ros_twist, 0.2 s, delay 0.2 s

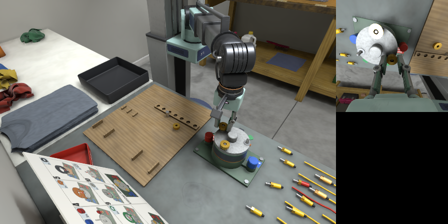R 577 -559 121, 0 0 -100, -98 -22 0, 27. Camera 762 -977 581, -53 51 -68, 73 68 -6

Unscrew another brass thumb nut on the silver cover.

twist: {linear: {x: 0.000, y: 0.000, z: 0.000}, angular: {x: 0.00, y: 0.00, z: 0.02}}
gripper: {position: 0.042}
